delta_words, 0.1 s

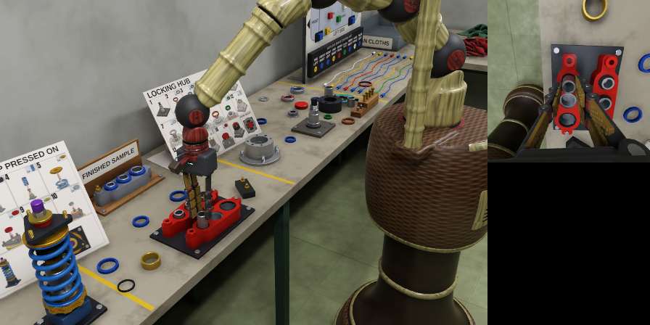R -144 706 1044, -1 100 -1, -86 0 52, 26. Base. Camera 799, -2 48 88, 100 5 0

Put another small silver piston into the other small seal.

R down 2 ccw 9 close 9 B500500500
